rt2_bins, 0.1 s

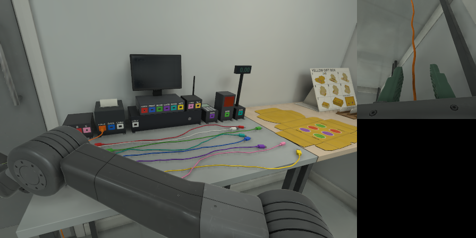R 581 531 705, 30 -46 -84, 83 55 0, 40. Base. Camera -60 241 1195, 87 -31 -39, -32 -95 3

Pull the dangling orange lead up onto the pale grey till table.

0 128 127 125 128 128 128 163 128 128 128
